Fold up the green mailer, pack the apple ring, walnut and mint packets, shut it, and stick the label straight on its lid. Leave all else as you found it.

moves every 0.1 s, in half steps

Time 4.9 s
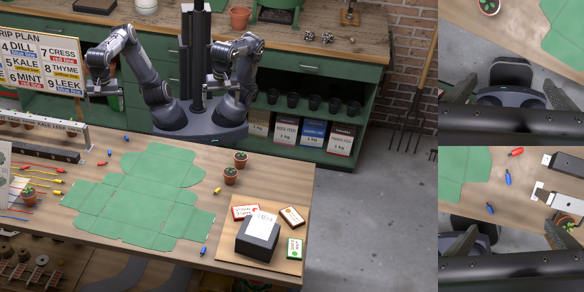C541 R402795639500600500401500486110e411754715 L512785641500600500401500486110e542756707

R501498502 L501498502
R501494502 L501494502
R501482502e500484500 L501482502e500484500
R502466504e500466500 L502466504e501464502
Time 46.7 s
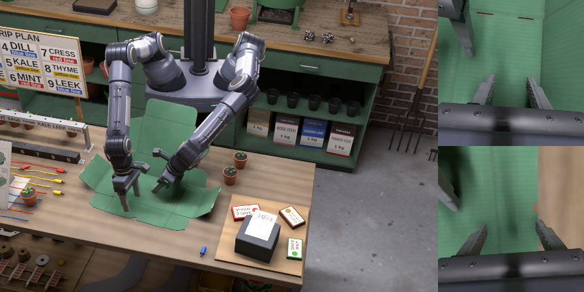C541 R437829552516596479473484405080e425725625 L455833577449584516529500596052e532754624

R505486509479500507500
R503488510479500507500
hold
R499494498
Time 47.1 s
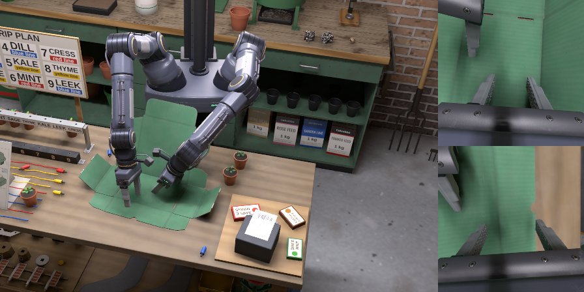C541 R438827553512594468474472408080e426718628 L455833577449584516529500596052e532754624

R494492480512500498500
R490486463524500494500
R488496464531500491500
R493512479533500490500
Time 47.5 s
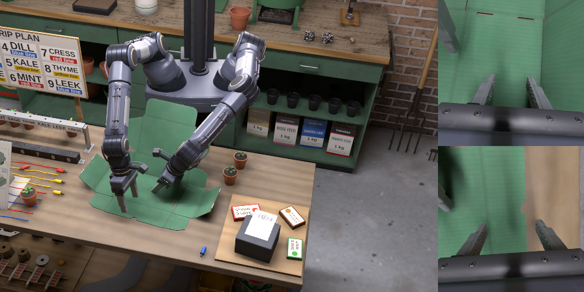C541 R436826547517597484473489404080e426726624 L455833577449584516529500596052e532754623

R498530492535500489500
R500538500531500491500
R500528504520500494500
hold
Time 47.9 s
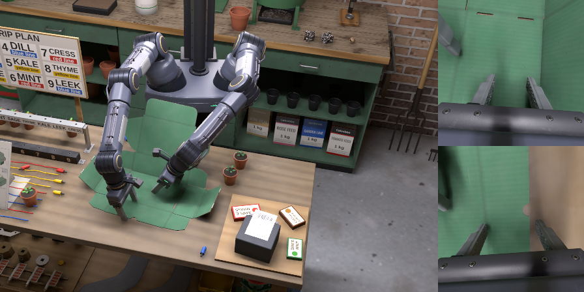C541 R436833546522598502473508404080e426746618 L455833577449584516529500596052e532754624

hold
hold
R500500500
hold
R503502505502500499500
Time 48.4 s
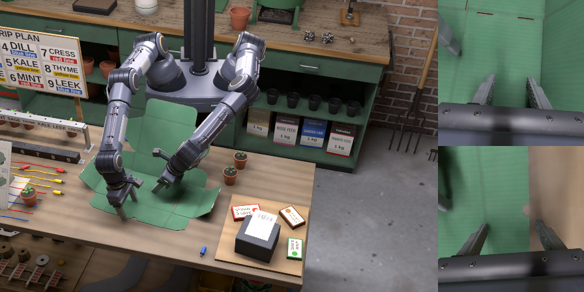C541 R436833546522598502473508404080e426746618 L455833577449584516529500596052e532754624

R504506512507502496500 L501518502
R505510518508502498500 L501520502
R505508522
R508508528
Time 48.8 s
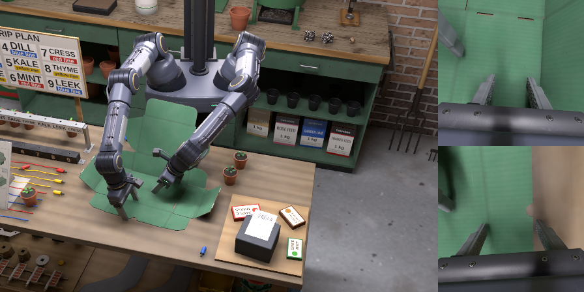C541 R437833548523597503472510404081e426746618 L455833577449584516529500596052e532754623

R507506526
R507502521
R507496521
R508490520
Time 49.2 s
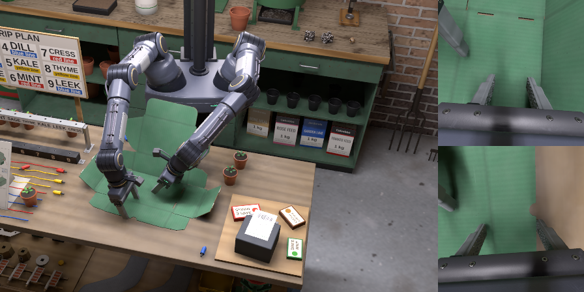C541 R437833549522597502472509404082e426742619 L455833577449584516529500596051e533754623

R500498500500500500500 L501498502500500500500
hold
hold
hold
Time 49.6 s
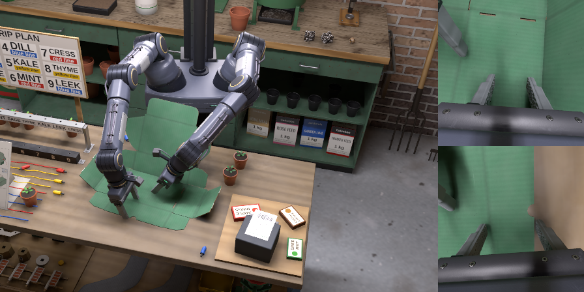C541 R436833549522597503472509404080e426742619 L455833577449584516529499596052e533754624

hold
R499500503504502512500 L501504502
R498502501506504520500 L501508502
R501506502505502518500 L502512504
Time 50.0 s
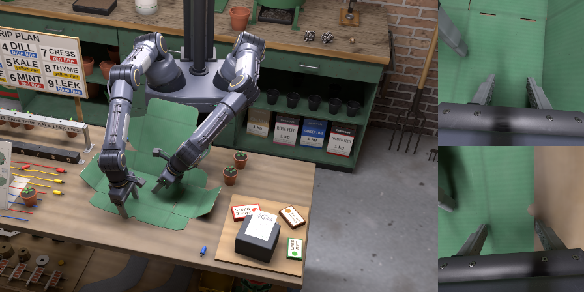C541 R436833549516599505470509405080e429743619 L455833577448584516529500596052e533754624

R500508504 L502514504
R502506512
R506504520
R506504520
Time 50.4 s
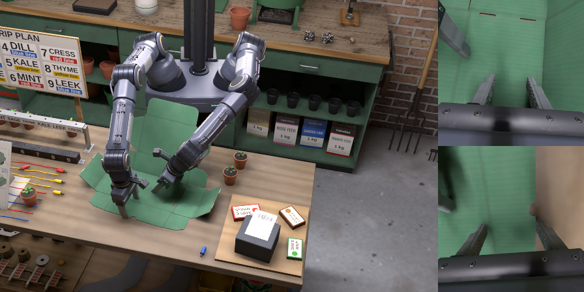C541 R436834550512599504469507405081e430741619 L455833577448584516529500596052e533754623

R507502517504500498500
hold
L501516502
hold
R506498512
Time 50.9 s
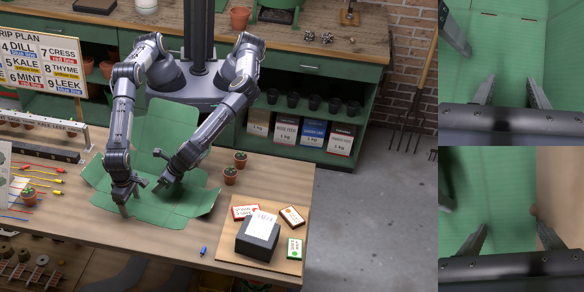C541 R436834550512599503469507405082e430740619 L455833577448584516529500596052e533754623

R505492513504500498500
R505488513
R507488514502500499500
R503482505
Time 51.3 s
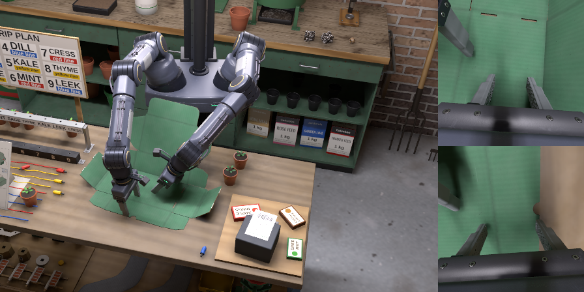C541 R437832552512599504469508405080e430738620 L455833577448584516529500596052e532755623

R503480505498500501500
R501476506496500502500
R503472510496502502500
R505470513494502501500
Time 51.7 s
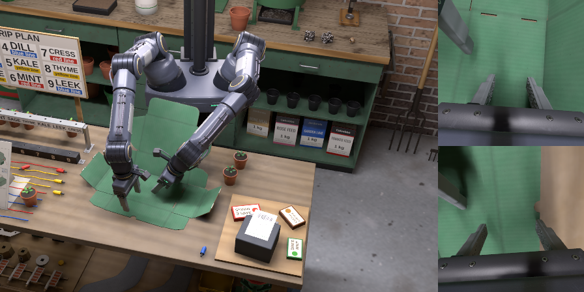C541 R437827553511599502468505405080e430732621 L455833577448584516529500596052e532755624

R507470517494500501500
R504480512
R501492506
hold
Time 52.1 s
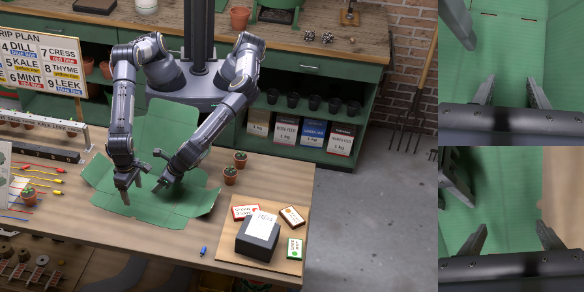C541 R438823555511599499468503405080e430726624 L455833577448584516529500596052e532755623

hold
hold
hold
R500500500
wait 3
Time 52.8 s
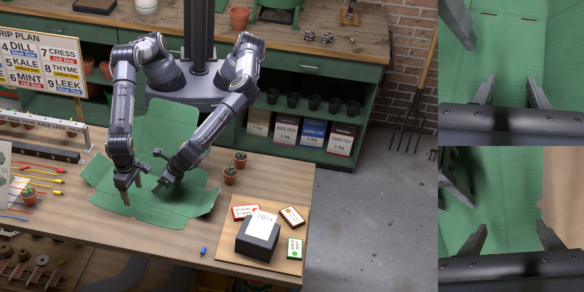C541 R438824555511599499468503405080e430726624 L455833577448584516529500596052e532755623

R489496497505500493530 L505492509499502498500
R479496495511498487500 L507466519498506496500
R475502495515498485500 L510440533
R483512498515498485500 L515428551
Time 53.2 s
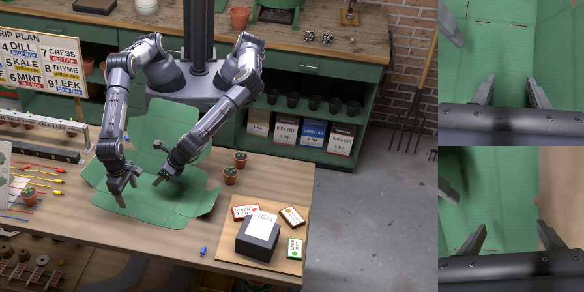C541 R434824554519598507470513406090e426732622 L457825581450585517532500595052e536747624

R491526500515498490500 L521440557
R496534502514498493500 L520458555500502500500
R501522502 L515488537
R501508502 L508508520
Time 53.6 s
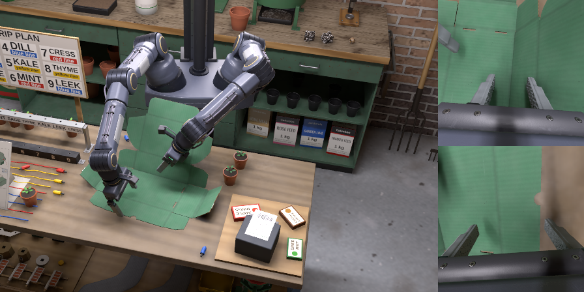C541 R433829553523596515472522407110e425746619 L460819590450585517532500595052e544736626

R501498502500500500500 L504520512
L502522508
L503520505
L502516504
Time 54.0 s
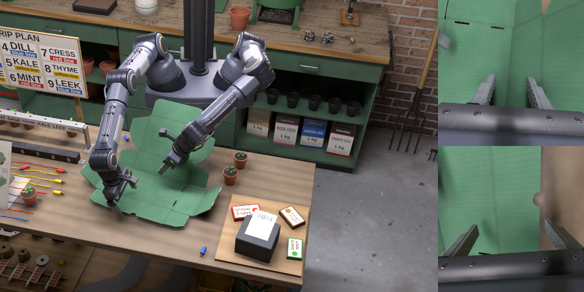C541 R433829553524596516472522407110e425747618 L460823591450585517533500595052e544738626

L502510504
hold
hold
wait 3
R503498505
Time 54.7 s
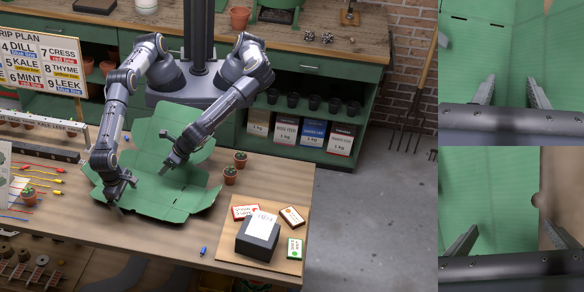C541 R433829553523596516472522407110e425747619 L460824592450585517533500595052e544738626

hold
hold
hold
R505498513504500500500
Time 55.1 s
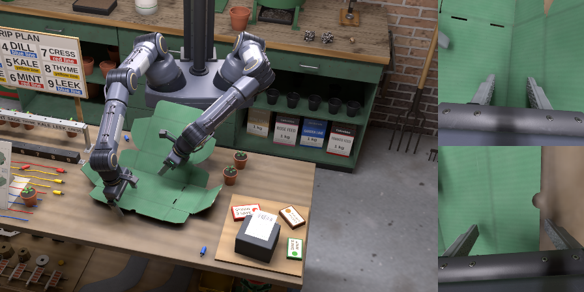C541 R433829554523596516472522407110e425746619 L460824592450585517533500595052e544738626

R508500523506498499500
R508500523505498497500
R505498518505498497500 L500498500
L496494484
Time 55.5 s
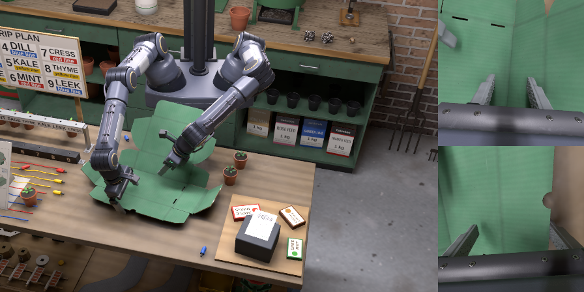C541 R434829557525595520473527407110e425745619 L460824591450585517533500595052e544738626

L489492465
R502498504 L483502450
L481516447
L486528456
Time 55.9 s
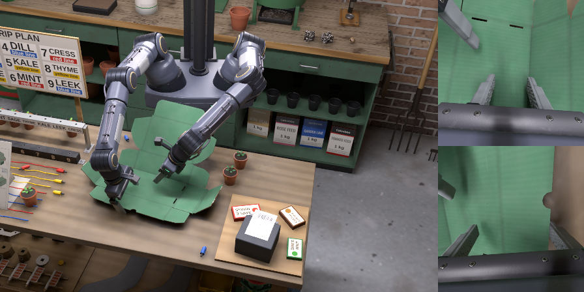C541 R434829557525595521473527407110e425745619 L457826581450585518533500594052e537745624

L491532473
L496532488
L499528494
L501526497
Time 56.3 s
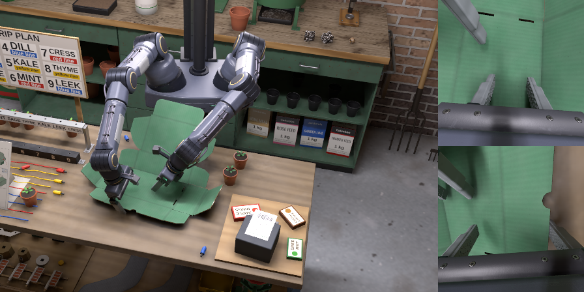C541 R434829557525595521473527407110e425745619 L456832578450585518533500594051e532752624

L502526499
L502520499
hold
hold
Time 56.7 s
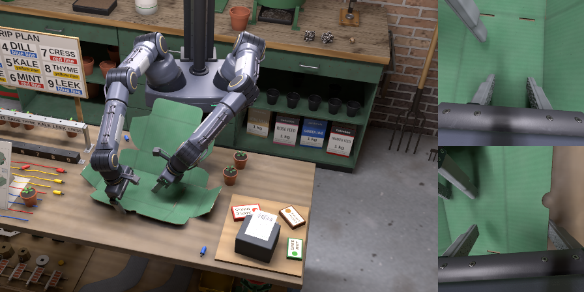C541 R434830557525595521473527408110e425746619 L456833578449584518533500594052e532754624

R506484508493502499500 L501512502490500503500
R511472517486504498500 L501508502482500505500
R518462527481504499500 L502506504478500505500
R525464534483502502500 L502508504478498505500
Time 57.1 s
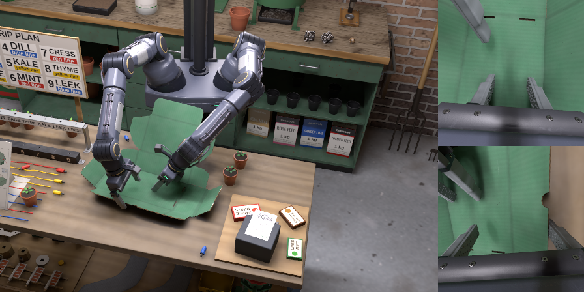C541 R436825560525596510470518406110e422733622 L456832578447584510533510594052e536751623

R531468542486502503500 L501508502484498504500
R536472547487502505500
R535480554490500503500
R534486557492500502500 L501510502
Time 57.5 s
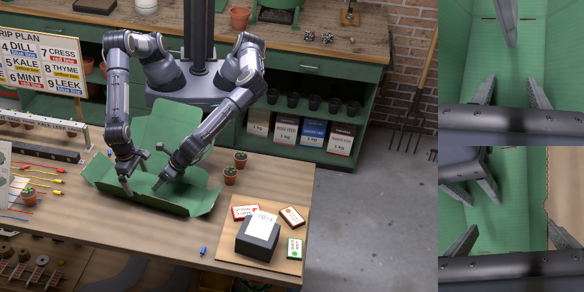C541 R441820569522598501468508406110e423716630 L456832578446584506532514594052e539749624

R527494551
R523502544500498500500
R519510542
R519516542
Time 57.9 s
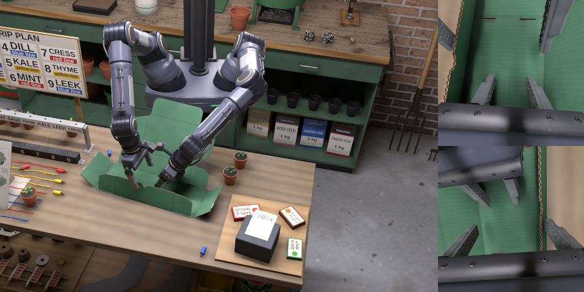C541 R445821577522598499468507405110e424710634 L456832578445584506532514594052e539749624

R519522540
R515524533
R511516521
hold
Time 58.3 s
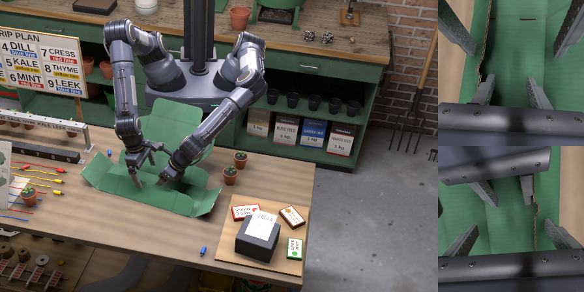C541 R446824581521598498468505405110e424709634 L456832578445584506532514594052e539749624

hold
hold
hold
hold
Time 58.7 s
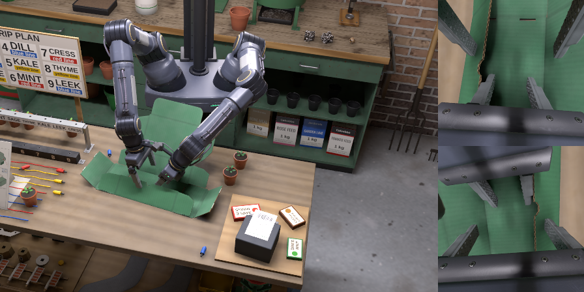C541 R447824581521598498468505405110e424709634 L456832578445584506532514594052e539749624

hold
R497476481
R486446451505498497460
R471426436502498499460e499504498
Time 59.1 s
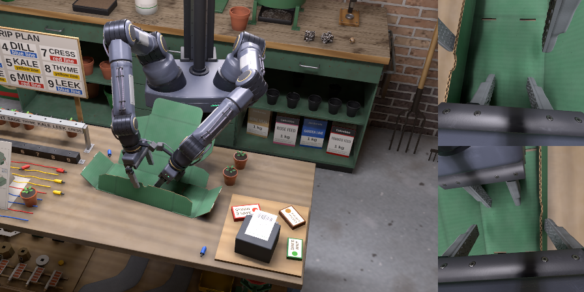C541 R445817575522598500469507405110e424709634 L456832578445584506532514594052e539749624

R459428447501498497460e491502500
R439446487497492495500
R420472528495486491461
R409488554494484489500
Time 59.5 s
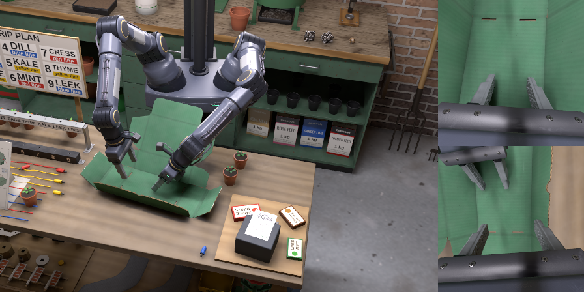C541 R431808574526597500476507403068e417707638 L456832578445584506532514594052e539749624

R409492559494484489500
R418494568495484491500
R428498578495484491500
R441502587495484491500
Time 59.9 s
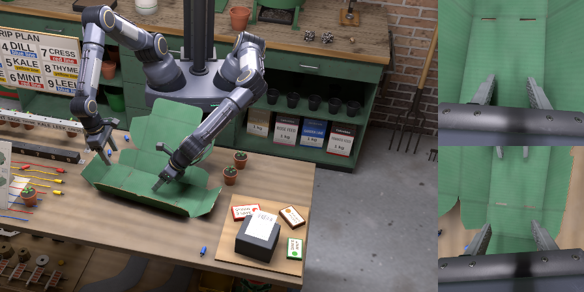C541 R414808589533595500487504401065e404703648 L456832578445584506532514594052e539749624

R454506594495484491500
R484516594495484491500
R513528595497484490500
R534542586497484490500
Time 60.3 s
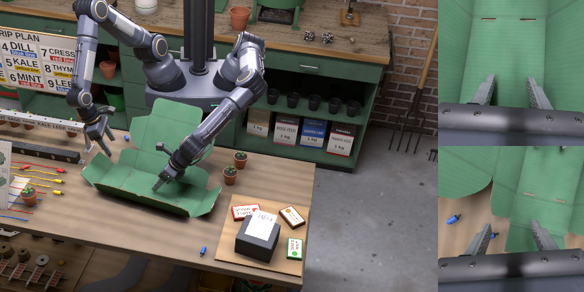C541 R412812608539592501499501400065e397699658 L456832578445584506532514594052e539749624

R539554575495484491500
R533564537497490495500
R522572504e490546455
R521566480e497550447
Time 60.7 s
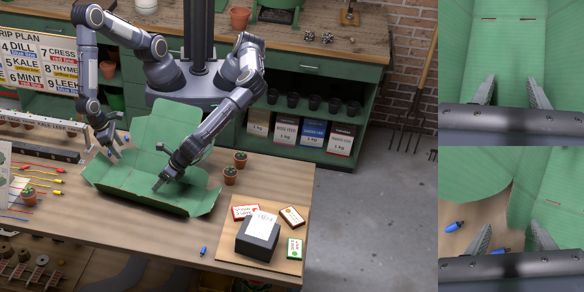C541 R418826614542591502505500400065e393705655 L456832578445584506532514594052e539749624

R521554471500502500500e501546450
R506528454500510500500
R488510443500520500500
R477500435498526501500
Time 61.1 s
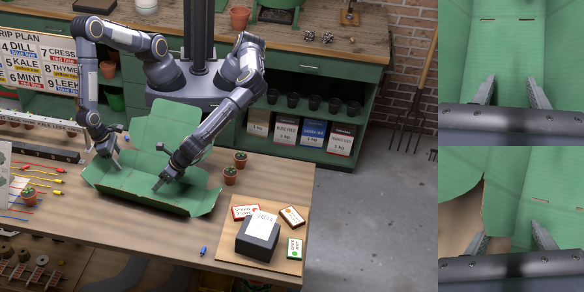C541 R418832604543590499496500400066e393712648 L456832578445584505531515594052e539749624

R481498433498528501500
R495496435498528501500
R509490435501530502500
R523484441501528506500
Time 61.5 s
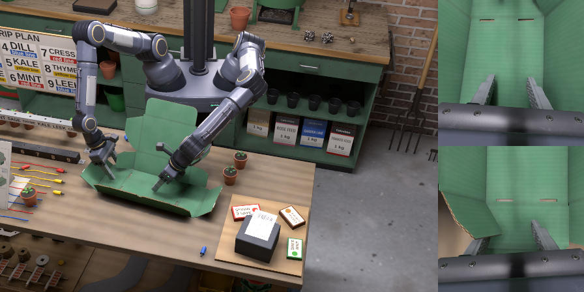C541 R417831590541591491476501403065e395715644 L456832577445584505532515594052e539749624

R537480449503524514500
R551484460511514521500
R557490470517504527500
R559504487517500527500
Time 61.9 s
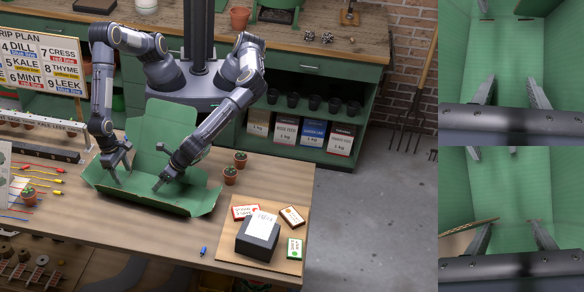C541 R427828583525597495468504405065e411712637 L456832577445584505532515594052e539749624

R557512502510500528500
R549520517507500521500
R542522525504500516500
R523516522
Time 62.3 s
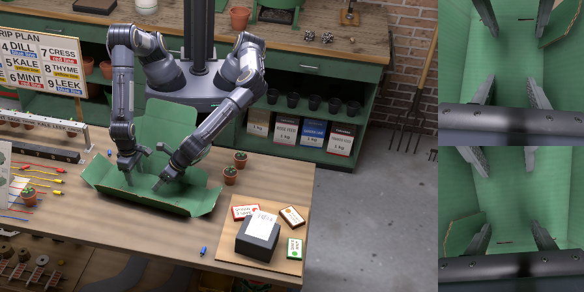C541 R436832586512599500467503406065e427711632 L456832577445584505532515594052e539749624

R510506511500500504500
hold
hold
hold
